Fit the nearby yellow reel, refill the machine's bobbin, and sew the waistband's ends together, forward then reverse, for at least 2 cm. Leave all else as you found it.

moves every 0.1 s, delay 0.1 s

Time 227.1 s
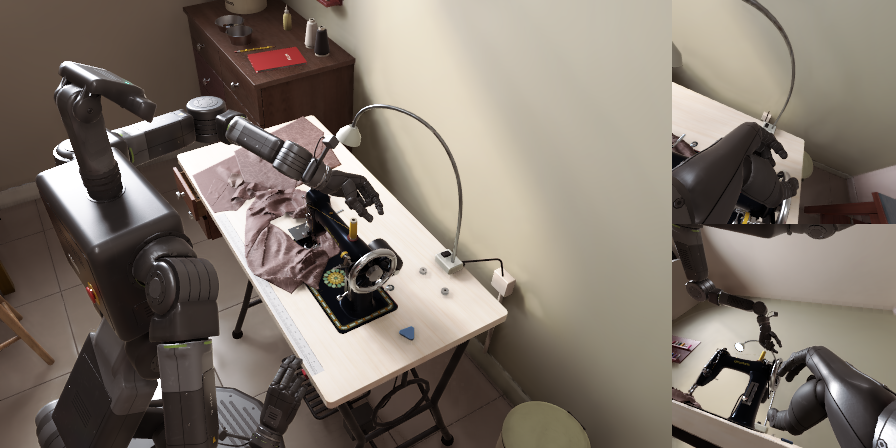C542 R475784437538511592515401505046t515516624i524577626m506577625r490540566l478539560e440742354 L519719498559554440444474421018t516476624i515430625m507456574r491460566l478461560e418694558

R544477510501484510500t500507499i500495499m500496499r500501498l501500498 L497500498500498503500
R546479512501484510500t500501500i500500499m500499500r500500501l501500500 L494500493499495506500
R546480512501484510500t500499500i500502500m500501500r500500501 L491500487498491510500
R546480512502484511500l500500501 L488501484497488513500
R544480514501485511500 L487505484497487515500
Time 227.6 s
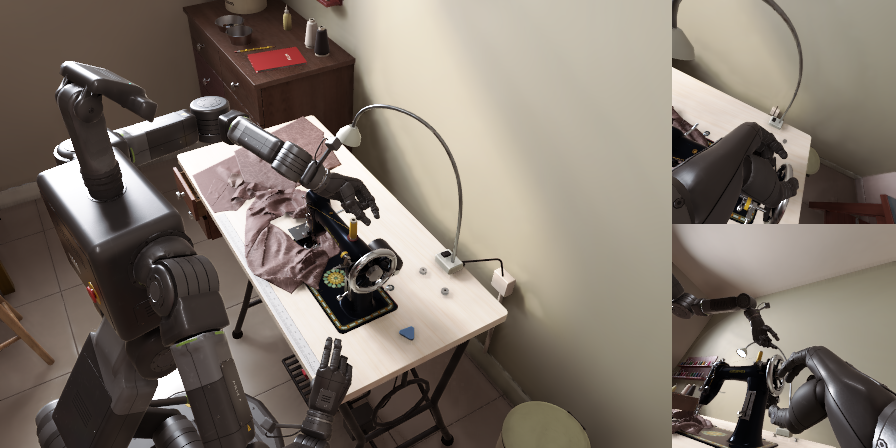C542 R496773443508513599531405510042t515519624i524576625m506576625r490540566l479539560e461733352 L517719494558559445455467417018t516476624i515430625m507456574r491460566l478461560e420693556

R541481518501485511500 L487510488497487515500
R537481523501484510500 L487516491498487515500
R534480527501484510500 L489521494498487514500e513500482
R529481532501485511500 L494525494498489512500e512504482
R526481537501485511500 L498525493498492509500e512507481
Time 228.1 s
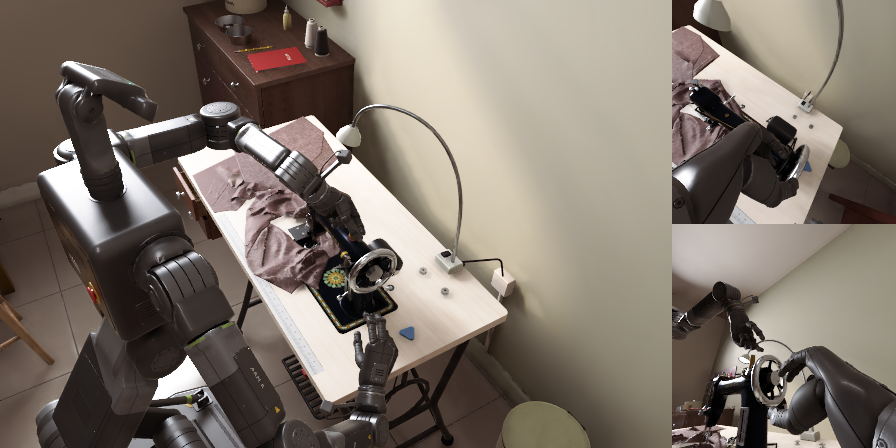C542 R516763456475509597545413519044t515517624i524576625m506576625r490540566l479539560e479733364 L511729489553572455487455412018t516476624i515430625m507456574r491460566l478461560e429692545

R523483539501485511500 L503522491499495506500
R521482539501485510500 L508519491
R515485537501487508500 L509516491
R508488533500491506500 L507512493500500500500
R499493527500495504500 L503506496
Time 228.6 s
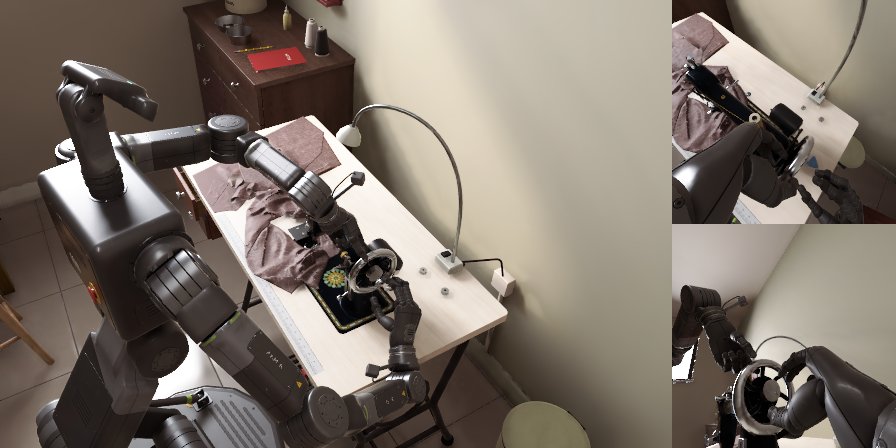C542 R525755473453501588552420529044t515517624i524576625m506576625r490540566l479539560e488736380 L514738485551575457494453412018t516476624i515430625m507456574r491460566l478461560e433696539

R493496521 L500501498
R490498515
R492498511
R495499507
hold
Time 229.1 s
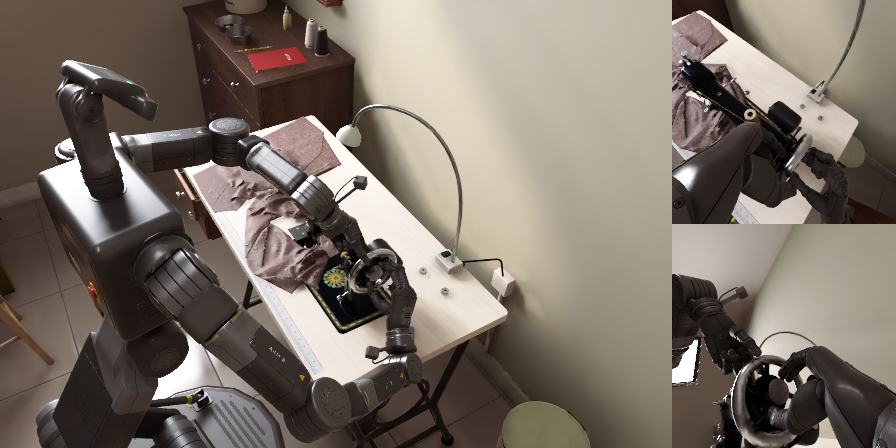C542 R522754482451500587554421531044t515517624i524576625m506576625r490540566l479539560e489738386 L515740484551575457494453412018t516476624i515430625m507456574r491460566l478461560e433697537

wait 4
R498498500
L498498500
R498498499
hold
L498499500
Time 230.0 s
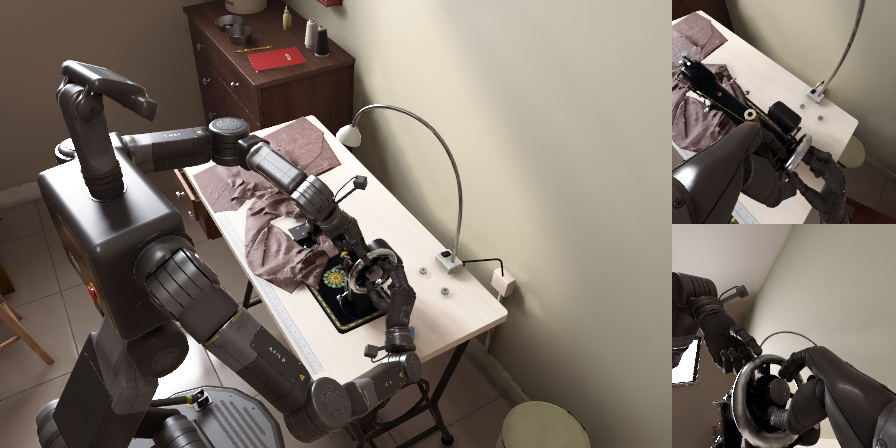C542 R522754482451500587554421531044t515517624i524576625m506576625r490540566l479539560e489738385 L515739484551575457494453412018t516476624i515430625m507456574r491460566l478461560e433697537

hold
Rt500503500i500497500m500498500 Lt500498500i500503500
Rt500505500i500495500m500495500 L498499499t500496500i500505500
Rt500505500i500495500 Li500505500
R498498500t500504500i500495500m500495500 Lt499496500i500505500
Rt500499500i500495500m500495500 L499499500t499497500i500505500
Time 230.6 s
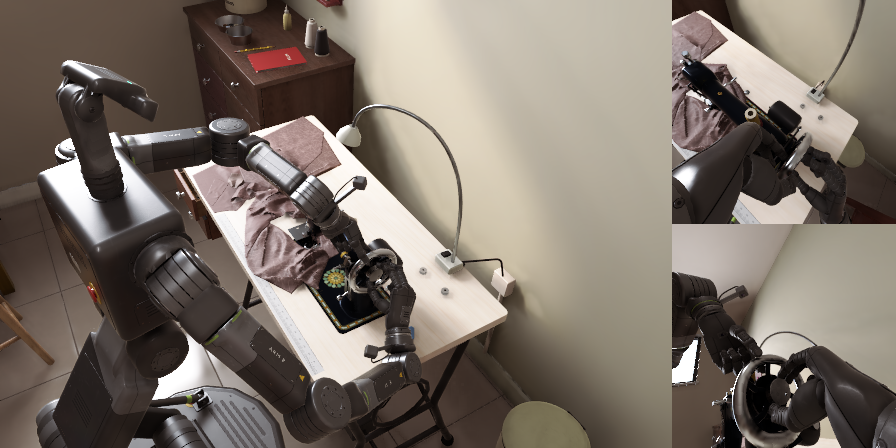C542 R522754482451500587554421531035t515522624i524571626m506571625r490540566l479539560e489738385 L515740483551575457494453412012t516472624i515435626m507456574r491460566l478461560e433697537

Ri500499500 Lt499497500i500505500
R499499500499500501500t501500500i500499500m500501500 Lt500497500i500506500
R498499500496500506500t501515497i499492498m500495498r500500498l500500499 Lt500501500i500502499
R498499500492500513500t502528492i498486496m499488495r500500497l500500497 Lt501487497i502515495m500500499r500500498l501500499
R499499500489500519500t503527492i498486496l501500497 Lt503473490i505527488m500500497r500500497l501500497
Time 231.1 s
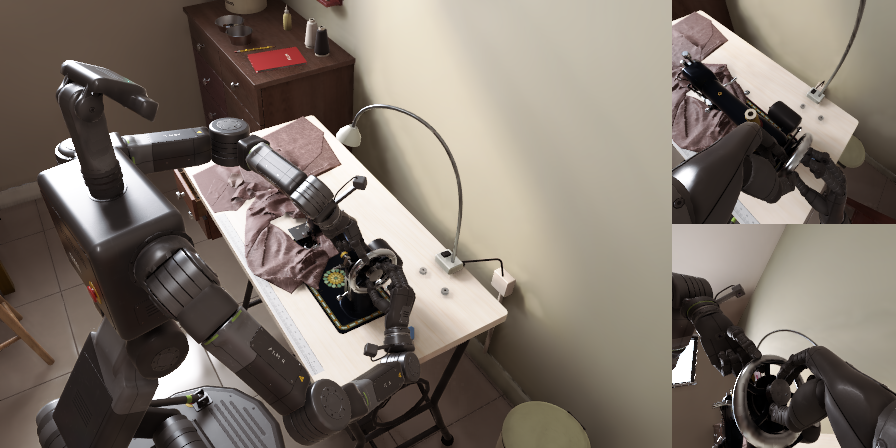C542 R522754482451501587558426533031t514523624i524569626m506569625r490540565l479539559e489738384 L515740484551575457494453412009t515471624i515438626m507456574r491460566l478461560e433697537

R499499500487500523500t504527492i498485496m499487496r500500497 Lt504464483i507536480
R500499500486500526500i498485496m500488496r500500497l501501498 L499499499m500500497r500500497l501500497
R500499500485500528500l500500498 Lt502465483i507536480m500500497r500500497
R499499500484501529500r500500497l500500498 Li507535481m500500497l500500498
R499499500483501529500t504529490i498485495m500488495l500500498 Lm500500497r499500497l500500498
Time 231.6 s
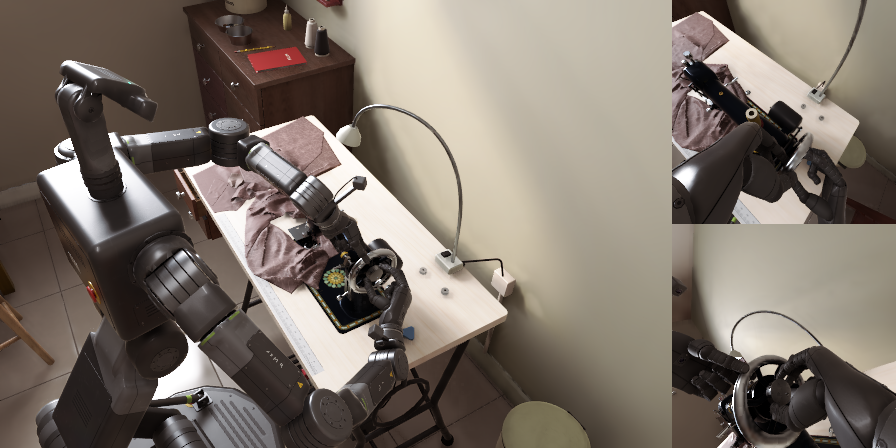C542 R522754482450500587582468547030t514523624i524568625m506568625r490540561l479540555e489730374 L514740484551575457495454412005t517468624i516440625m507456570r491460562l480461556e433697537

R500499500483500529500t506533489i497483495m500486495r500500497l500501498 Lm500500497l500500498
R500499500483500529500t507536486i497481494m499483493l500501498 Lt501466484m500500497r500500497l500499498
R499500500484500527500t509536486r500501498l500501498
R499500500485500525500t511537486 Lm500500497r500499498l500499498
R499500500487500522500t513536486l500501499
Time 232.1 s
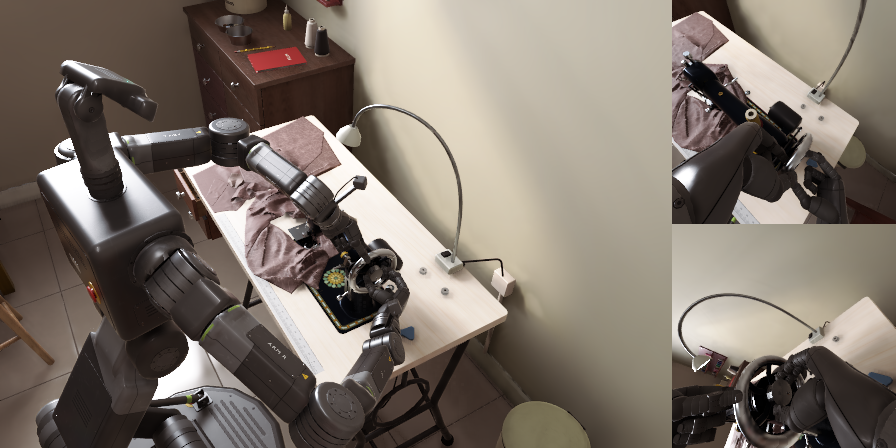C542 R521754482451500587584524548028t509524624i525567625m506567625r491540557l479541552e494715367 L515739484551575457495453412005t518467624i516440625m507456566r491460558l479460553e433697537

R500498500490500518500r499501499l500501499
R500498500494500511500 Lt500466484m500499499r500498499l500499499
Rt515536486m500485494r499501499
Rt517536486i496481494r500502499
Lt499466484r499498499
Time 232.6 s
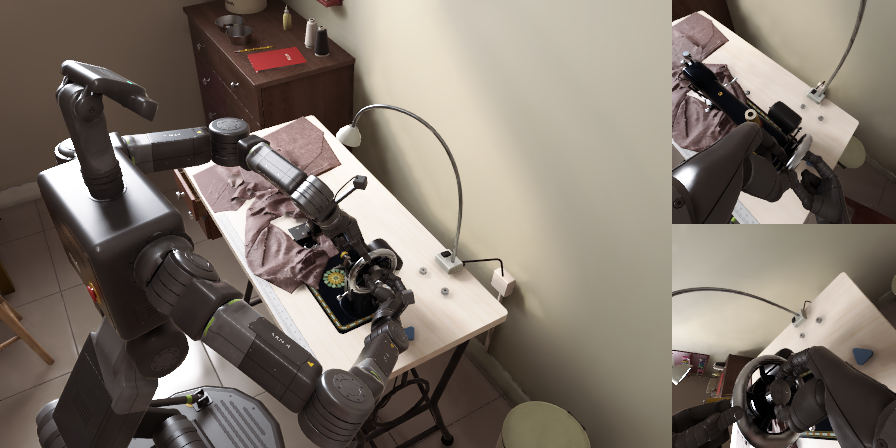C542 R521755482451500587577547543027t508525623i525567625m506566624r490543556l478542551e497706368 L515739484551575457494453412005t518467624i516440625m507455563r490458556l478458551e433697537

Rt518537485i496481493
Rt510520495i497490497m500492497 Lt499482494i504520493r500499500
Rt499500500i500500499m499500500r500499500 Lt501500500i500501500r501501500
Rt500499500i500501500m500501500 Lt500501500i500499500
Rt500499500i500501500m500502500 Lt499502500i499499500r500501500
Rt501499500i500502500m500502500 Li499499499
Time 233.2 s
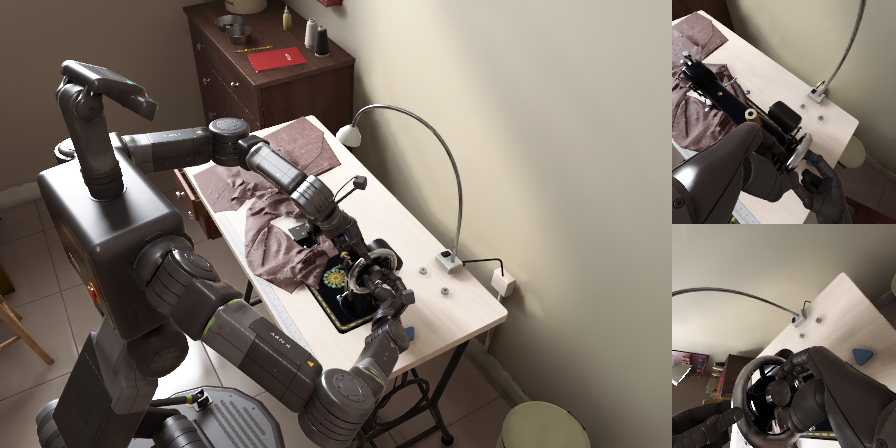C542 R522754482451500587577547543032t506522624i525569625m506568625r490542556l478542551e498706368 L515740483551575457494453412008t519469624i516437626m507455563r491458556l478458551e433697537

Rt501498500i500503500m500503500 Lt499503500i500499499
Rt505493500i500508500m500508500r500499502l500499503 Lt498505500i499495499m500502503r500501502l500501503
Rt508493500i499506500r500498506 Lt498504500m500501504r500502506
Rt507497500m500504500r500499505l501498506 Lt498502500m499501507r500501505l501502506
Ri499501500l500499503 Lt498501500m499500503l500501504
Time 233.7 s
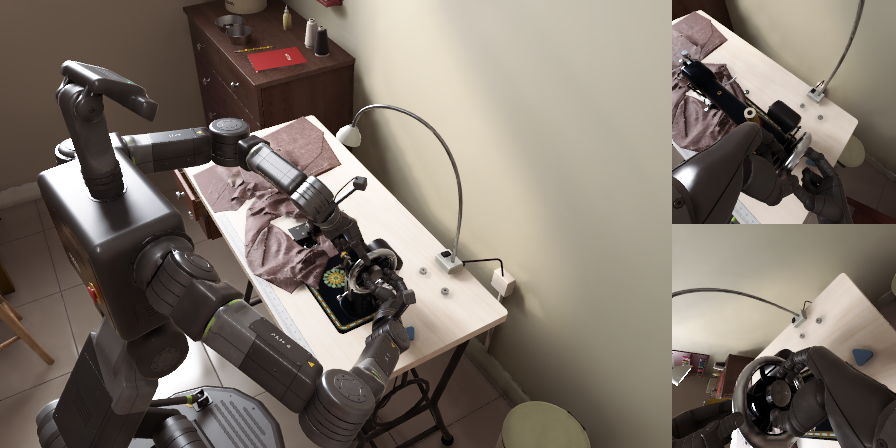C542 R522754482451500587577547543046t513515624i525576625m506576625r490540561l478540554e498706368 L515740483551575457494453412015t517474624i515432625m507456567r491460561l478460554e433697537

R500499498t501502500r500500502l500500503 L496496502499500500500m500502504r500500502l500500503
R503499493r500500502l500500502 L493492505497500499500m500501504r500500502l500500502
R504498489501500498500t500501501r500500502 L488488508494499498500i500501500
R503496488502501495500r500500502 L482487509490498497500r500500502
R500494490504502492500r500500502l501500501 L477491508486497496500m500499501r500500502l500500501e481509527
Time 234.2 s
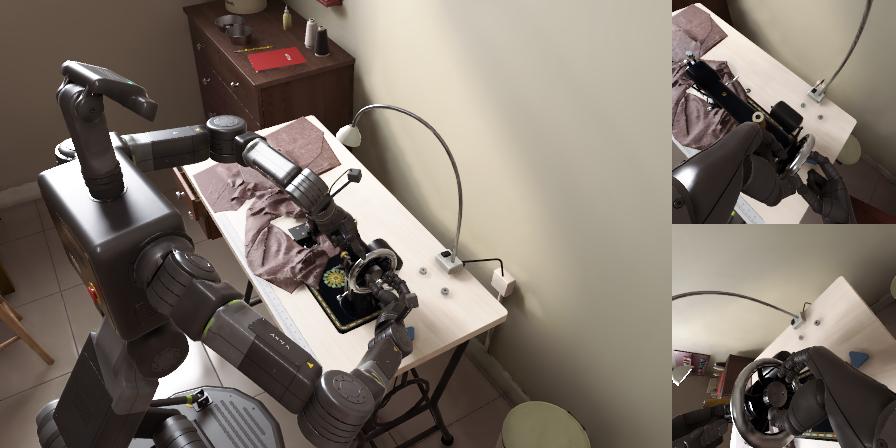C542 R523754479451500587578546544044t514517624i524576625m506576625r490541563l478540558e497705367 L512736485552571453494448415015t516474624i515431625m506458572r491459563l478461558e431697541

R495491494506502488500r500500502 L475496506483497496500m500499501
R493490496507502486500r500500502 L474499504482497495500r499500502
R493489496508503484500l500499501 L475499503482497495500m500499501l501500501
R493490496508503484500 L476502502482497495500m500499501r500500501
R493490497508503484500 L478505501482497495500
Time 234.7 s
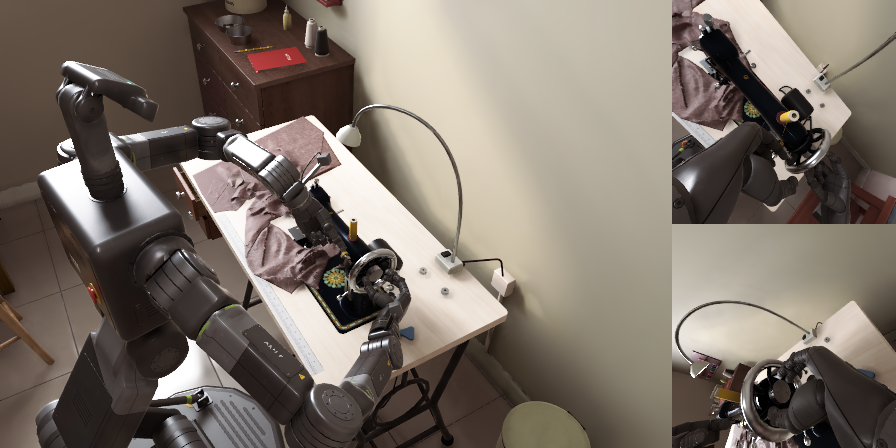C542 R522750476455501589587522544044t514517625i524576625m506576625r490540566l479539559e493708362 L500734487561550438493426433015t516474624i515431625m506457573r490460566l479461559e419706554

R494491497507503486500 L481510501482497495500e468540508
R494492498506502489500 L485514501482497495500e466548501
R496495499504501493500 L488519501481496495500e464551494
L490522500481496495500e463550489
L491523499482497495500e462548484
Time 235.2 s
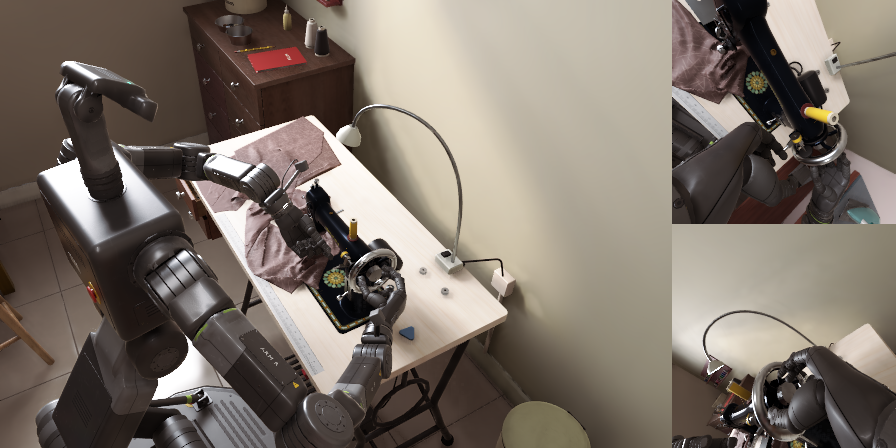C542 R520747474458501591591500542044t514517625i524576625m506576625r490540566l479539560e489711360 L492740487568523430489409460015t516474624i515432625m507457574r490460566l479461560e402726558

L492524499482497495500e462545480
L493523500483497495500e464539478
L496520500486497495500e470532477
L503515500490497497500e483524477
L514509501494498498500e501514481
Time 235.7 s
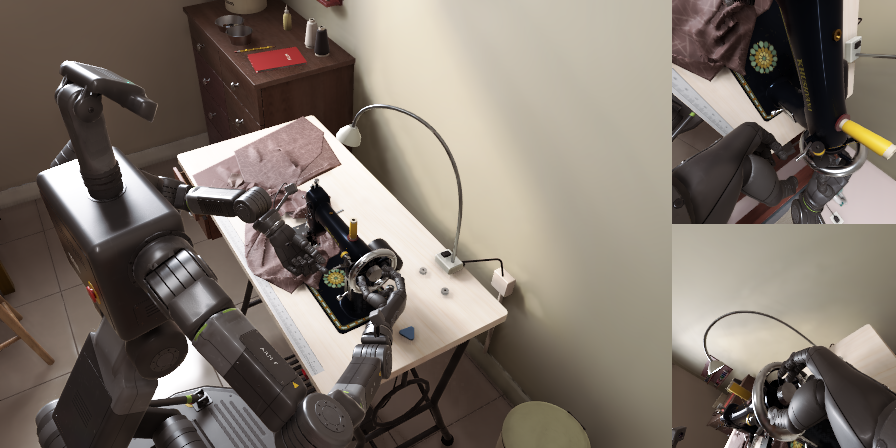C542 R520747474458501591591500542044t514517625i524576625m506576625r490540566l479539560e489711360 L490751486572497431483403486015t516474624i515432625m507457574r490460566l479461560e383748548

L519505501e511505488
L517505502499500500500
L511507502
L504510501
L500511500
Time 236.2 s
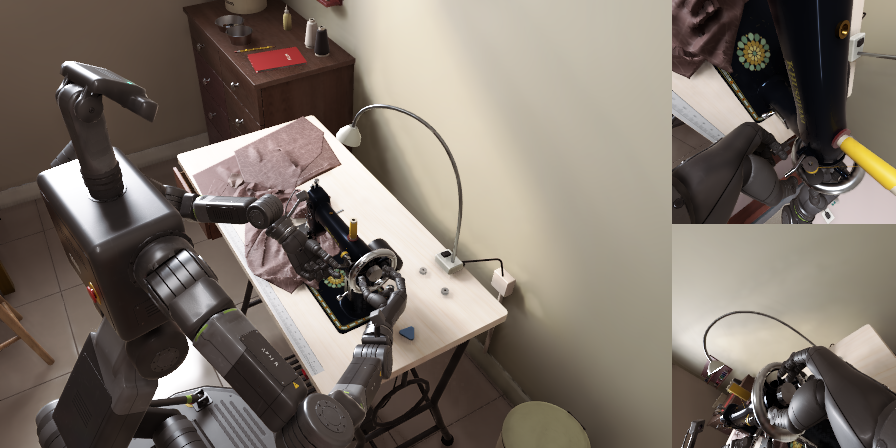C542 R520747474458501591591500542044t514517625i524576625m506576625r490540566l479539560e489711360 L497755487573494432482402490015t515474624i515432625m507457574r490460566l479461560e386751542

L498511500
L498509501t499495500
L499506501
Lt499494499
hold
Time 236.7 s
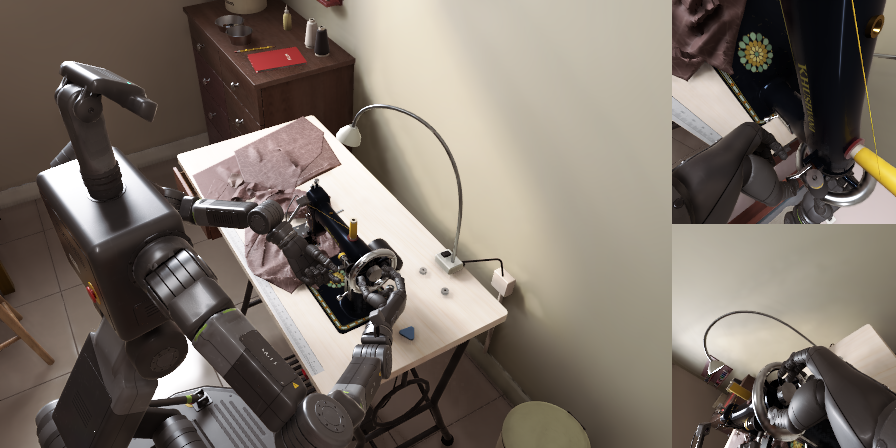C542 R520747474458501591591500542044t514517625i524576625m506576625r490540566l479539560e489711360 L497758487573493432482402490018t515477625i515432625m507457574r490460566l479461560e385752541

Lt500493499
Lt500492499
hold
Lt500491499
R500499502
Lt500491498
hold
Lt501490498
hold
L499501502t501494499i500502500
L498496503t501493499i501503500
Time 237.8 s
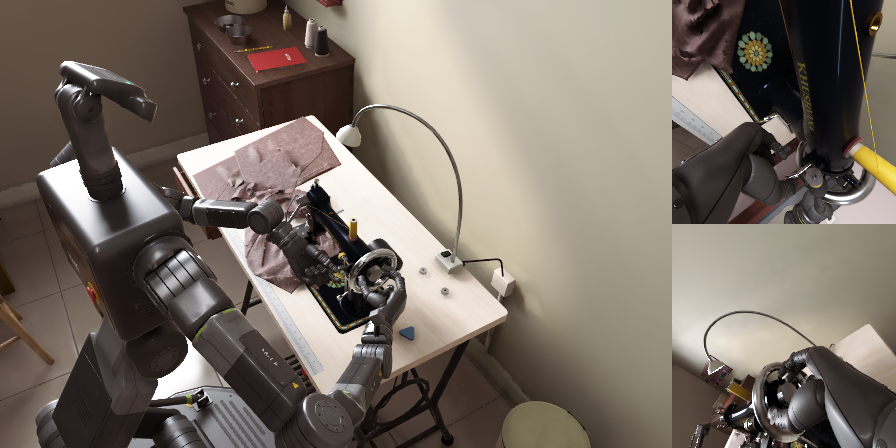C542 R520747474458501591591500542044t514517625i524576625m506576625r490540566l479539560e489712360 L497758486573493432481402490017t515476625i515432625m507457574r490460566l479461560e385752541

L497490506502500500500t501489497i501508498m500500498r500500497l500500498
L496485511505499497500t501485496i502511497m500500497
L496484514509499494500t500501501i499498501m500500501r500500501l500501500
L497486513509498493500i499494502r500500502l500500501
L499489511508499494500
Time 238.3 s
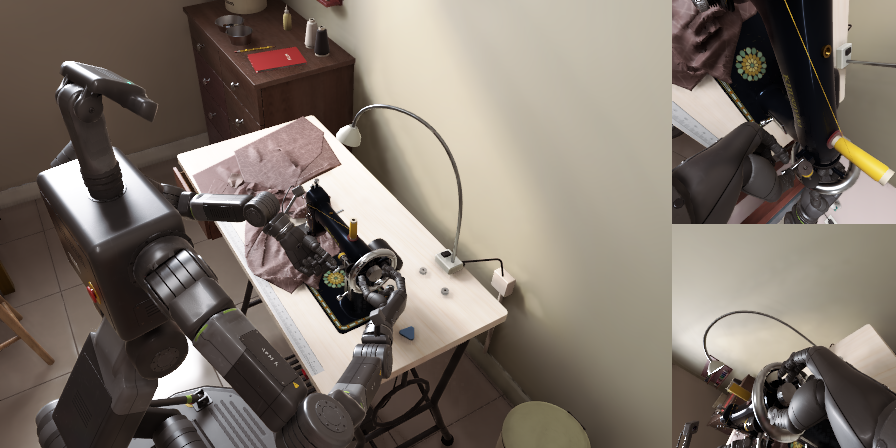C542 R520747475458501591591500542044t514517625i524576625m506576625r490540566l479539560e489712360 L496752491574496433476405479009t515470624i515435625m507457574r490460566l479461559e383751544

L503492508t500504500l500500501
L508492506
L510493502500499500500
L508494499
L504497498500500500500
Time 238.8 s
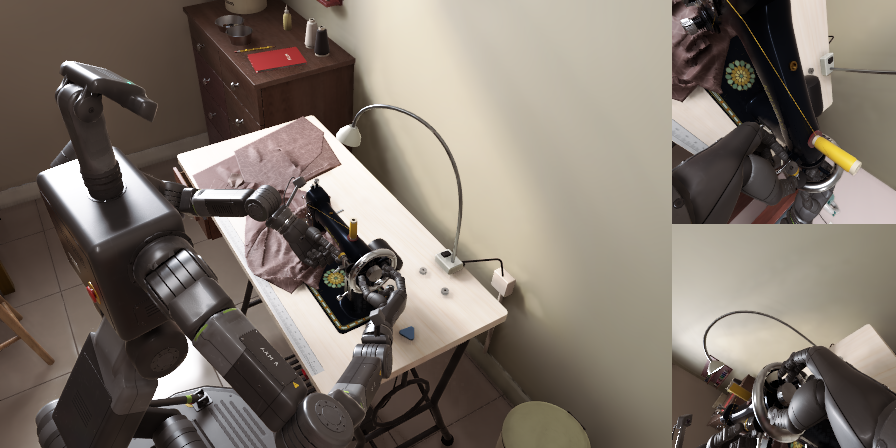C542 R520747475458501591591500542044t514517625i524576625m506576625r490540566l479539560e489712360 L499749493574497433474407476013t515473624i515433625m507456574r490460566l479461560e386749545

hold
hold
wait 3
L500500501
hold
hold
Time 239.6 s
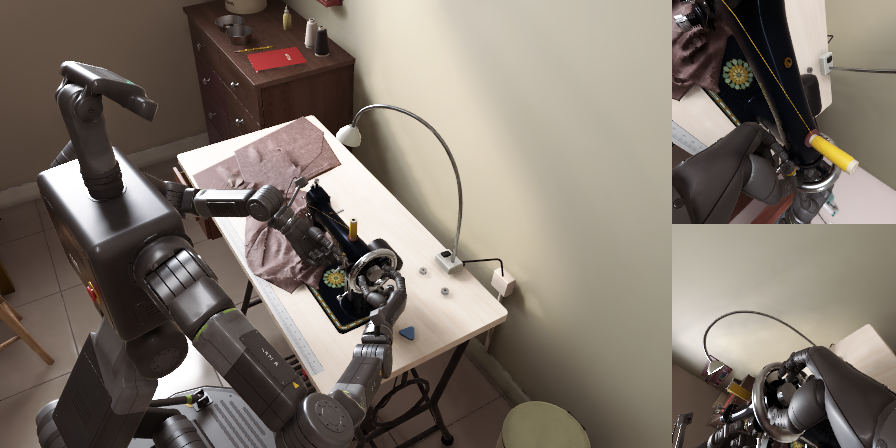C542 R520747475458501591591500542044t514517625i524576625m506576625r490540566l479539560e489712360 L500749493574497433474407476014t515473624i515433625m507456574r490460566l479461560e387749544

hold
L499499501t500495500i500505500
L499498501
Li500505500
Lt500501500i501505500
L500500500t501493498i501508498
Lt502479493i503521492m500500497r500500497l500500498
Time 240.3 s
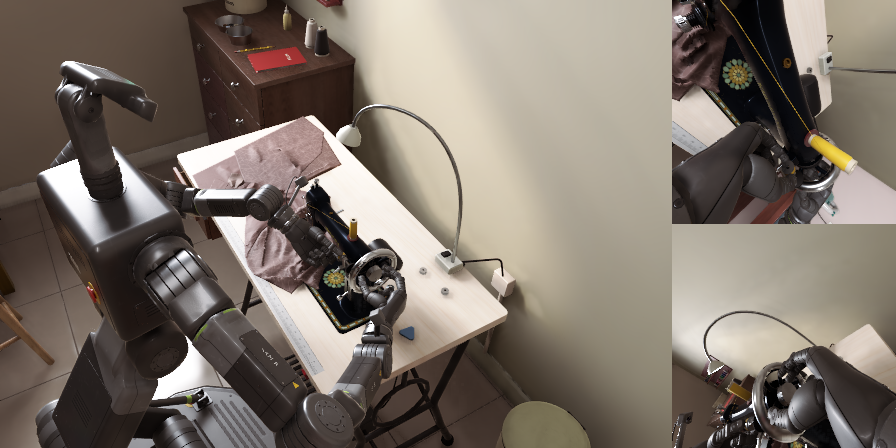C542 R520747475458501591591500542044t514517625i524576625m506576625r490540566l479539560e489712360 L500749493574497433474407476009t515471625i515438626m507456574r490460566l479461560e387749544

L500499499t504466485i506531484l501500497
Lt504466485m500500497r500500497
Lt503475491i504522490m500500497r500500497l501499497
Lt503484495i503515494m500500497
L498499503i500514494m500500497r500500497l500500498e499497504
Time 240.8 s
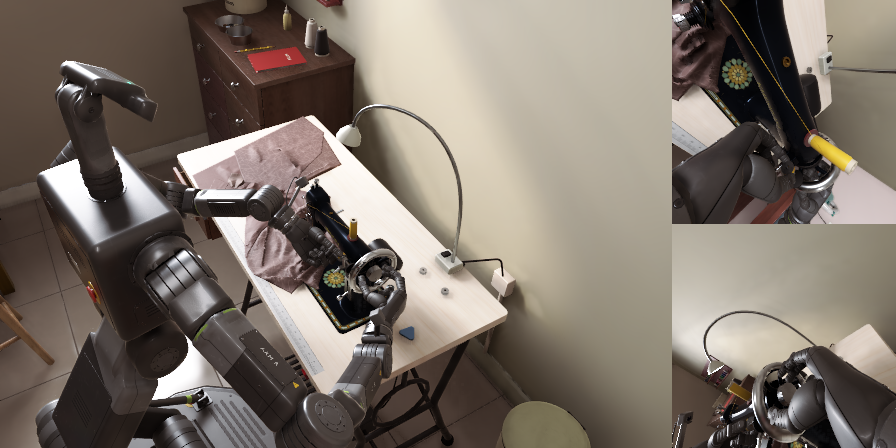C542 R520747475458501591591500542044t514517625i524576625m506576625r490540566l479539560e489712360 L500749493574497433474407476005t513468624i518441625m507456571r490460562l479461557e387749544

L496499507t507485496i498515494m500500497r500500497l500500498e497497507
L494500511i501515494m500500497l500500498e494497508
R499499501 L492500514t504481493i503519492m500500497r499499497l500499498
L490499517t503476491i504522491m500500497l500499498
L491499515t501479491i504520491m500500497
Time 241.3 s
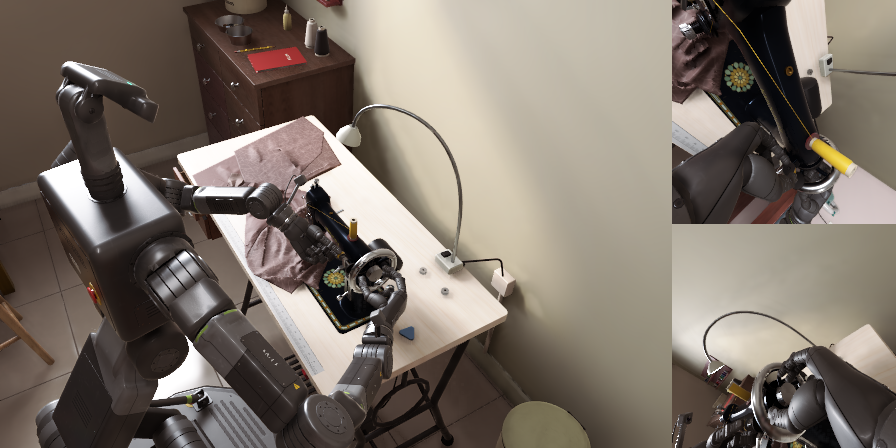C542 R520747474458500591591500542044t514517625i524576625m506576625r490540566l479539560e489712360 L499749496574497433474407476000t517464623i516445623m507456566r490459558l479460553e385748547

L495499510t501478490i503518491m500499498r500499499l500499499
Lt502475487i503522487l500499499
Lt499503503i499494504m499501511r500501509l501502508
Lt499502503i498494504
Lt500500502i499497503
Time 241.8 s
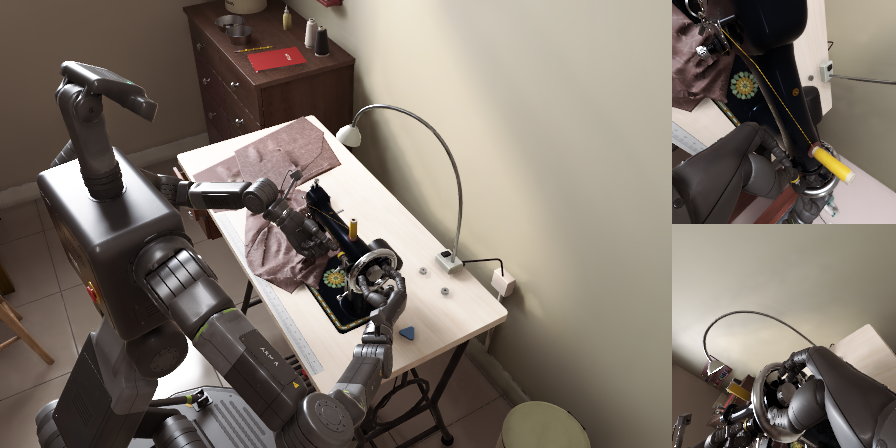C542 R520747475458500591591500542044t514517625i524576625m506576625r490540566l479539560e489712360 L496749500574497433474407476000t515461623i517448624m506457569r490460561l479461556e382747549

Lt500496501i500503501m500499503l500500502
Lt501488496i502512495m500499500r500500499l500500499
Lt501486495i502514494m500500498
Lt501495497i501505497m500500499r500500499
Lt500508500i499492500r500500501l500500501
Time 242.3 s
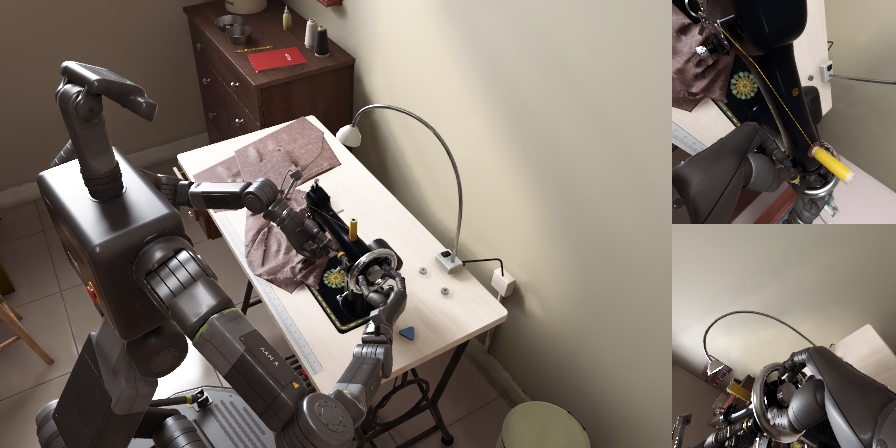C542 R520747475458501591591500542044t514517625i524576625m506576625r490540566l479539560e489712360 L496749500574497433474407476000t515458624i517448625m506456573r490460565l479461559e382747549

Lt500515501i499485501m500500501
Lt500514501
Li499491501m500500501
hold
hold
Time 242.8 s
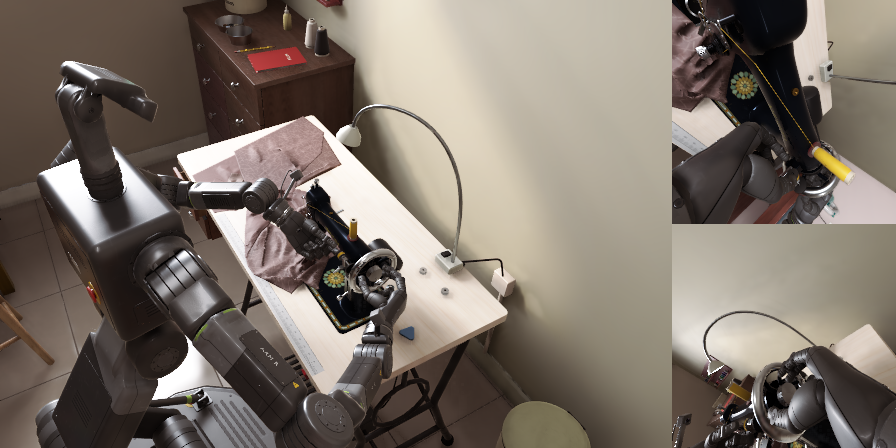C542 R520747475458501591591500542044t514517625i524576625m506576625r490540566l479539560e489712360 L496749500574497433474407476012t515472625i516434626m506456574r490460566l479461560e382747549

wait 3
L500499499
L501499498
L501499496
L502499496
L502500495
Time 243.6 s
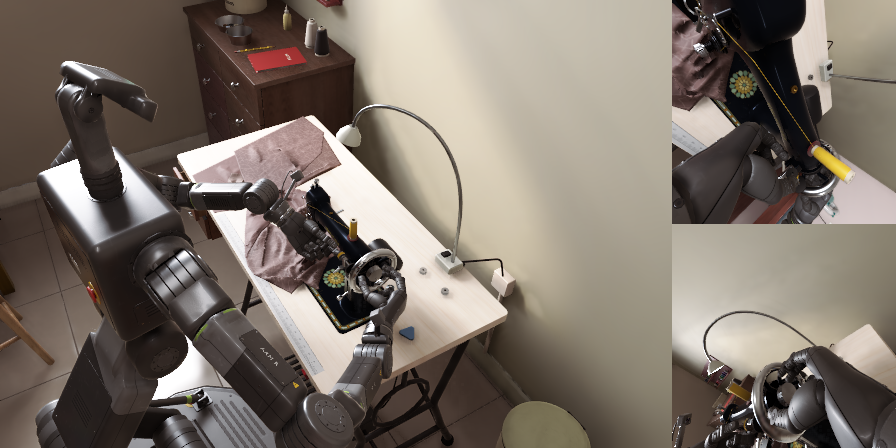C542 R520747475458501591591500542044t514517625i524576625m506576625r490540566l479539560e489712360 L497749499574497433474407476014t515473624i515433626m506456574r490460566l479461560e383747549

L502500495500499500500
L502499494
L503499492
L504499492
L504499493
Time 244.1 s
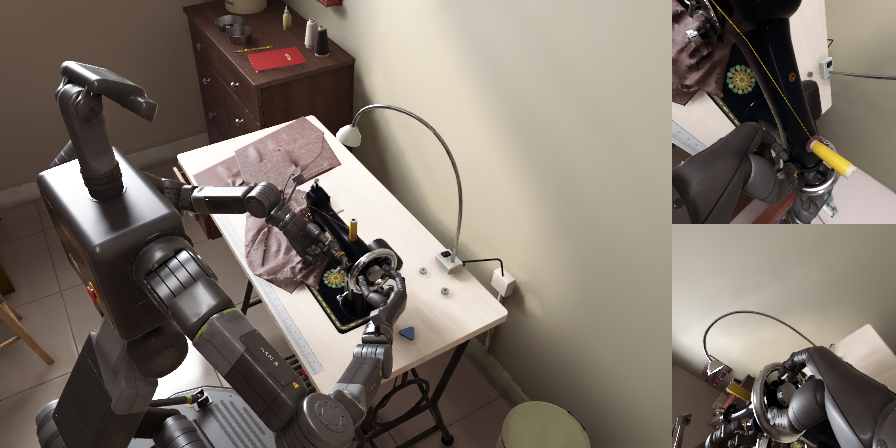C542 R520747475458501591591500542044t514517625i524576625m506576625r490540566l479539560e489712360 L499749496575497434474407475014t515473624i515433626m506456574r490460566l479461560e385749546

hold
hold
hold
hold
Lt500498500i500502500
Lt500494500i500505500
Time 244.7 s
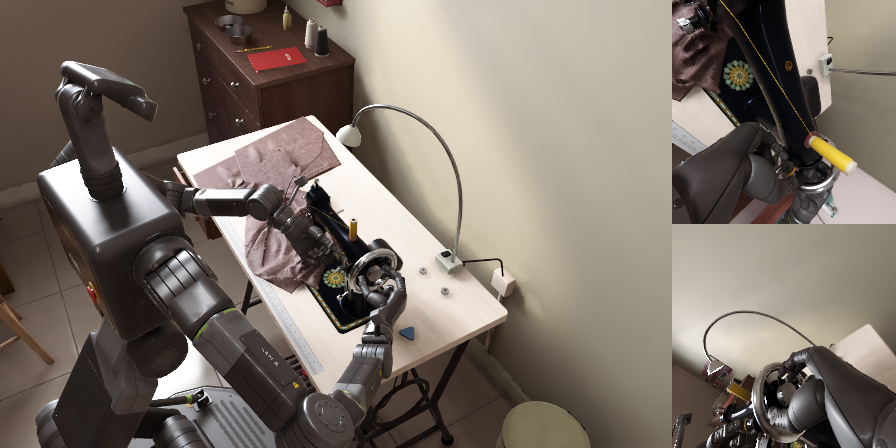C542 R520747475458501591591500542044t514517625i524576625m506576625r490540566l479539560e489712360 L500749494575497434474407475014t515473624i515433626m506456574r490460566l479461560e387749545

L499500500t500494500i500505500
Lt500495500i500506500
Lt500500499i501506500
Lt500496499i500504499
Lt502481494i503517493m500500498r500500499l500499498
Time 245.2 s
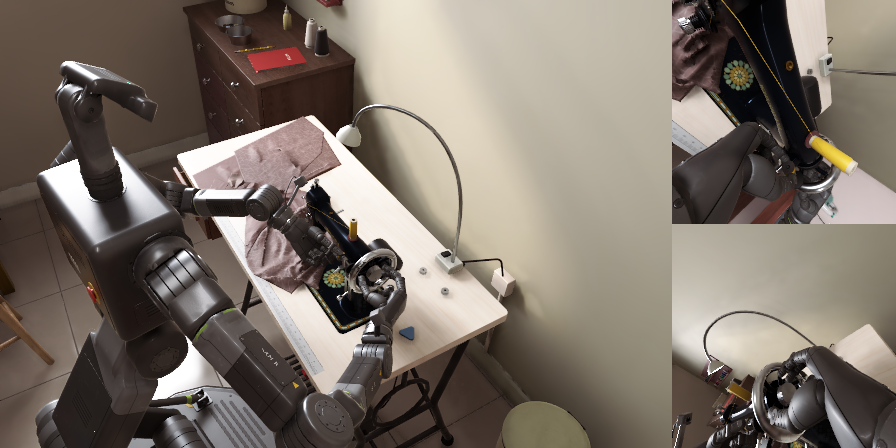C542 R520747475458501591591500542044t514517625i524576625m506576625r490540566l479539560e489712360 L500749494575497434474407475008t515471625i516439626m506456574r490460566l479461560e387749545

Lt503467487i505529486m500500497r500500497l501500497
Lt504461482i507534481m500500497l501499497
Lm500500497r500500497l501499497
Lt506462482i507534481m500500497r500500497
L500499500i507534481m500500497l500500498
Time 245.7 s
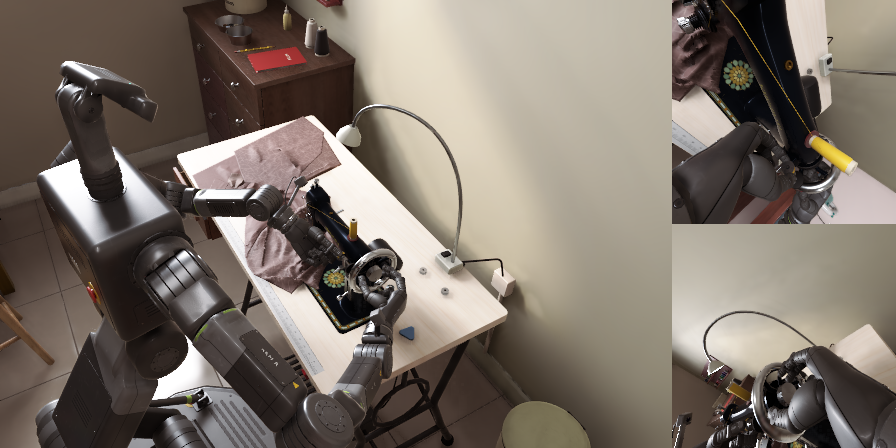C542 R520747475458501591591500542044t514517625i524576625m506576625r490540566l479539560e489712360 L500749494575497434474407475005t514468624i516441625m506456570r490460562l479460555e387749544

Lm500500497r500500497l500500498
L500499499
Lm500500497r500499497l500499498
hold
Lm500500497r500499498l500499498
hold
Lm500499498r500499499l500499499
hold
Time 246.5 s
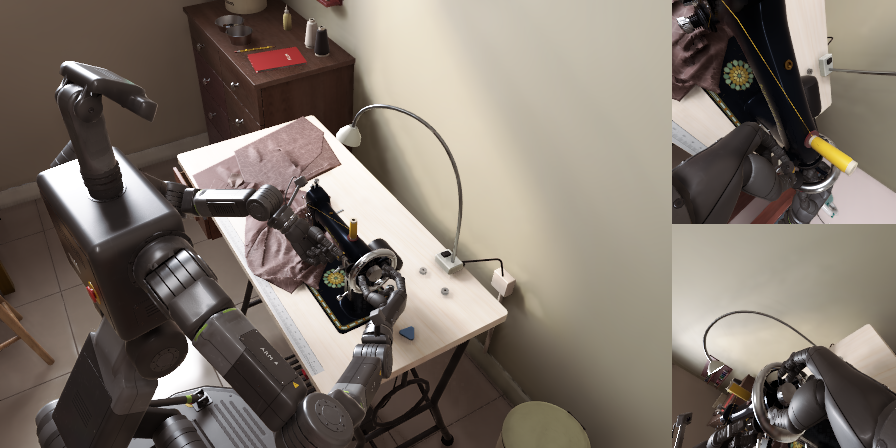C542 R520747475458501591591500542044t514517625i524576625m506576625r490540566l479539560e489712360 L500749494575497434474407475005t514468624i516441625m506455563r490458556l478458551e387749544

hold
L499500501m500500499r499499499
L498500502
L497499503
L497499505
L496499507
L494499510
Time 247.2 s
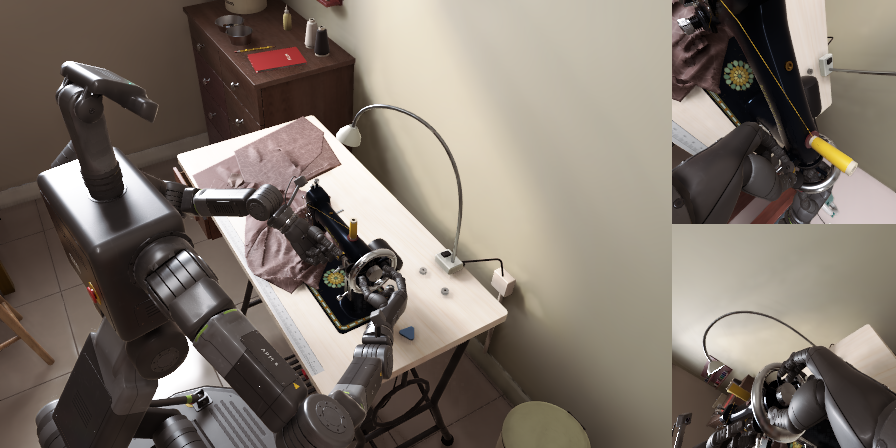C542 R520747474458501591591500542044t514517625i524576625m506576625r490540566l479539560e489712360 L500749494575497433474407475005t515468624i516441625m506455563r489458556l478458551e386749545

L493500512
L493500512
L493499512
L494498509
L496499506
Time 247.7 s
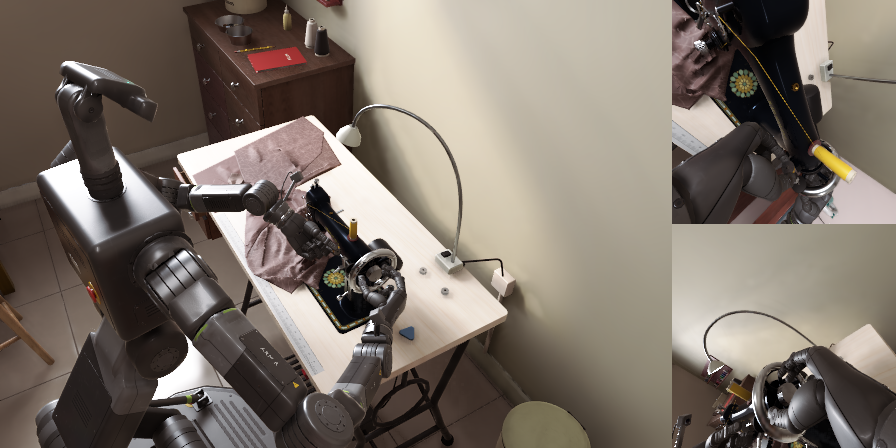C542 R520747475458501591591500542044t514517625i524576625m506576625r490540566l479539560e489712360 L497749499575497434474407475005t515468624i516441625m506455563r489458556l478458551e383748547

Lt507462481r500499500
hold
hold
hold
L494502505501502499500t504468486i506529486e495496508
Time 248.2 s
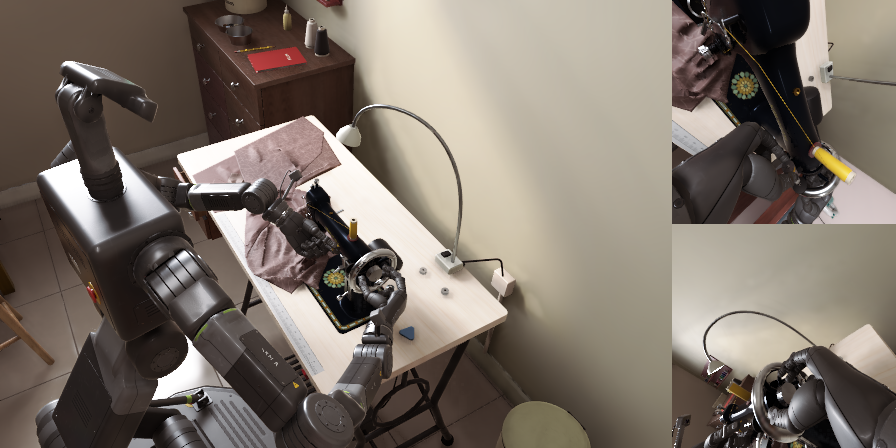C542 R520747475458501591591500542044t514517625i524576625m506576625r490540566l479539560e489712360 L496749500575497434474407475005t516468624i516441625m506455563r490457556l478458551e382748548

L487506510504504498500t503473489i505525489e487493513
L477512519507508496500t503476491i504522491
L468517524510511494500t502478492i503520492
L461520529512513493500t502480493i503518493
L459520530513514493500t501481494i503517494
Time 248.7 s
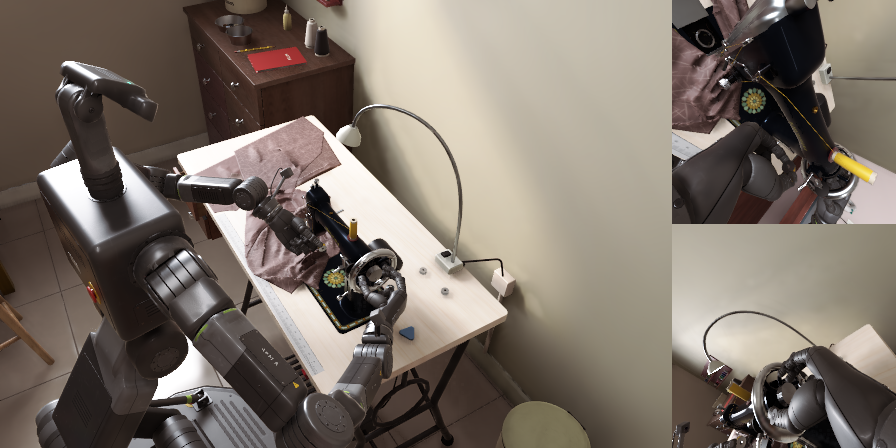C542 R520747475458501591591500542044t514517625i524576625m506576625r490540566l479539560e489712360 L486755507566500425465412469005t517468624i515440626m506455563r490457556l478458551e372744556

L459521531514514493500t501482494i503517494
L462521530514514493500t501483494i503516494
L467520529514514494500
L474517528514514494500t501484495
L482514526514514494500
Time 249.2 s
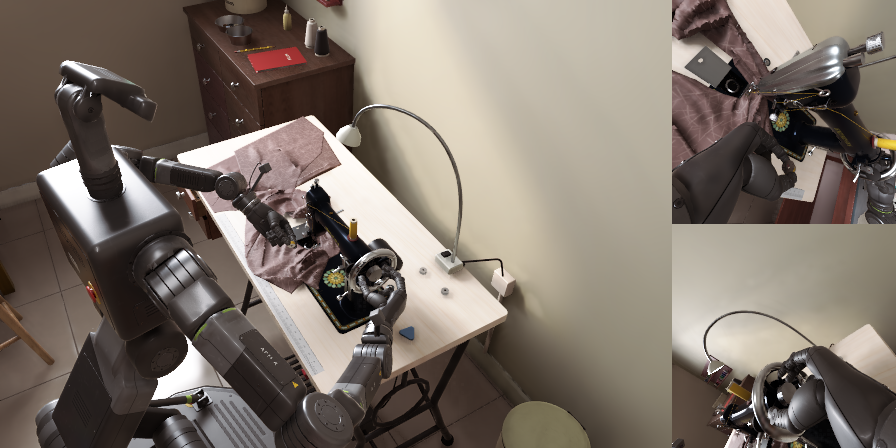C542 R520747475458501591591500542044t514517625i524576625m506576625r490540566l479539560e489712360 L466766522547514413447426460006t516468624i516440626m506455563r490457556l478458551e353734565

L488512525514514494500
L494510524515513494500t501484495i502515495
L499510523516513494500
L502509522516513494500
L503508522516513494500
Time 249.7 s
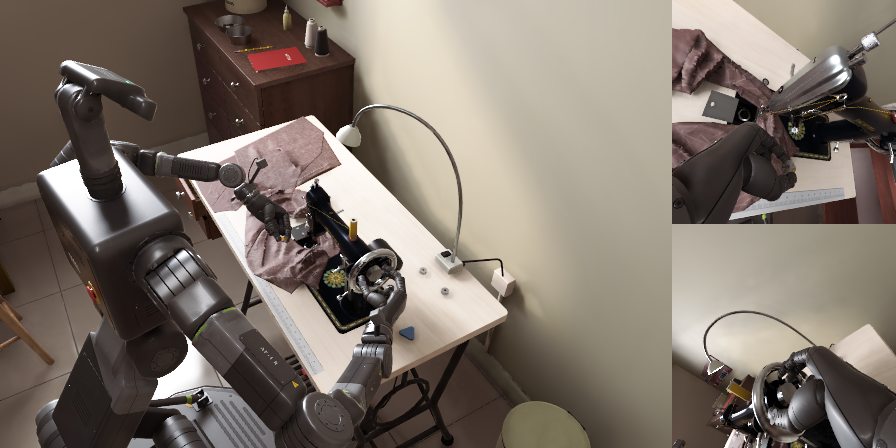C542 R520747475458501591591500542044t514517625i524576625m506576625r490540566l479539560e489712360 L461774535527536410429445457006t516468624i516440626m506455563r490457556l478458551e352731567

L503508522516512494500
L503508521515512494500
L503508520515512495500
L504508519516512495500
L505508518516512494500
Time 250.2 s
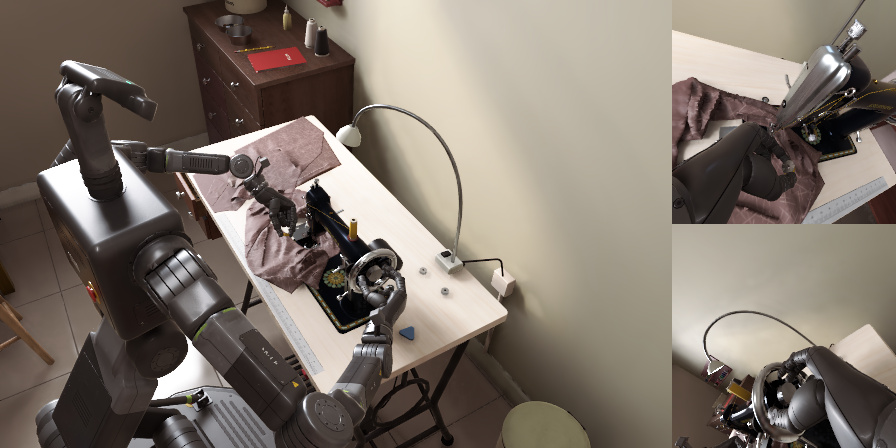C542 R520747475458501591591500542044t514517625i524576625m506576625r490540566l479539560e489712360 L462778546514555418416462461006t516468624i516440626m506455563r490457556l478458551e357731567

L506508515516512494500
L508507514516511493500
L508507511516511493500e511498501
L509507509516511493500e511498501
L510506508516511493500
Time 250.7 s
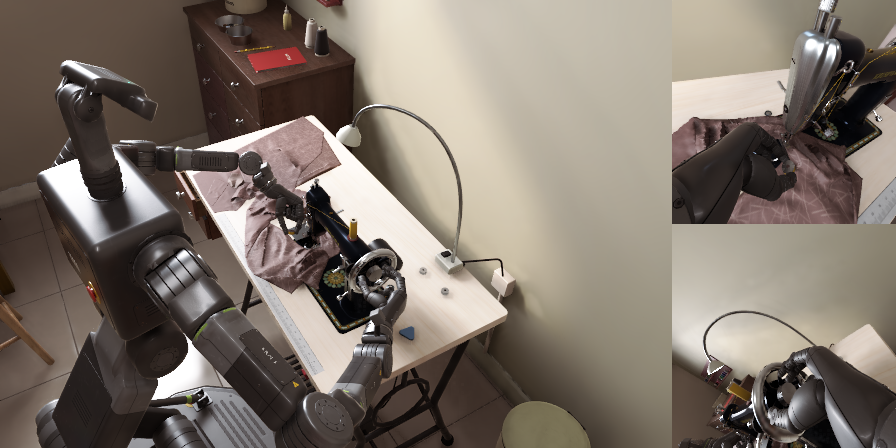C542 R520747475458501591591500542044t514517625i524576625m506576625r490540566l479539560e489712360 L466783553505575435406482472006t516468624i516440626m506455563r490457556l478458551e363731568

L511507505515511493500
L512506505515510492500
L512507505516510492500
L512507504516510492500
L511510503514509493500
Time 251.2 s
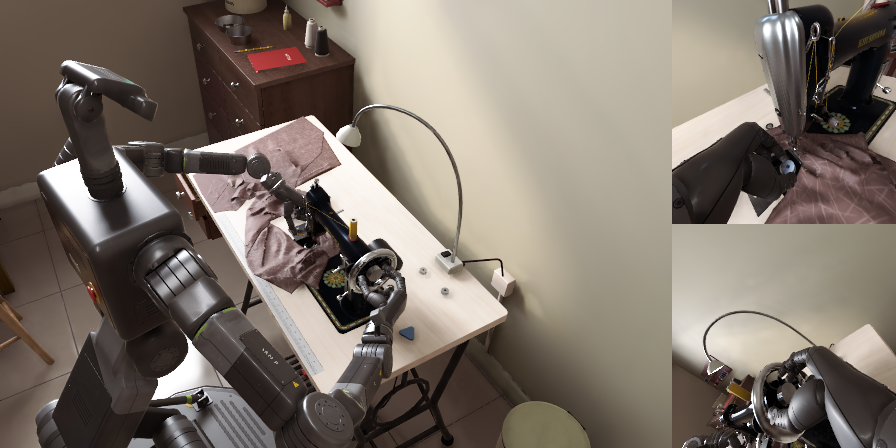C542 R520747475458501591591500542044t514517625i524576625m506576625r490540566l479539560e489712360 L473788557506591459401502490006t516468624i516440626m506455563r490457556l478458551e370732566

L511513501511508494500
L509515499507505497500
L507515498
L503510499
hold
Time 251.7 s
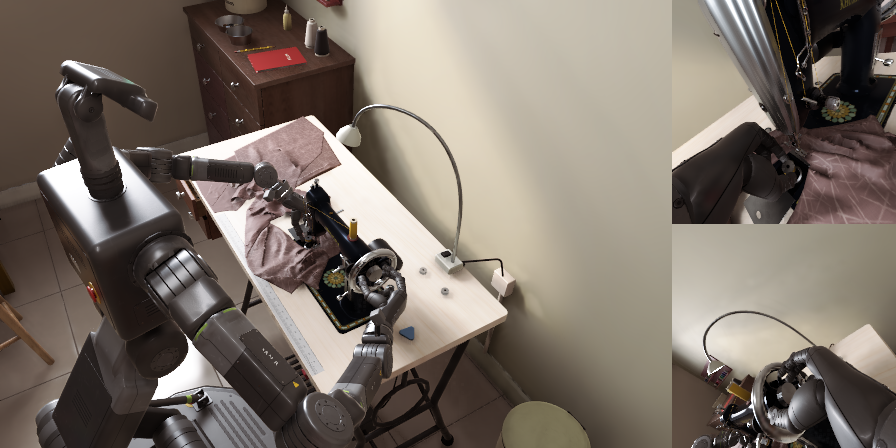C542 R520747475458501591591500542044t514517625i524576625m506576625r490540566l479539560e489712360 L477795557508595469400508498006t516468624i516440626m506455563r490457556l478458551e374735563

hold
hold
hold
L500504501
L500508501
L500510500
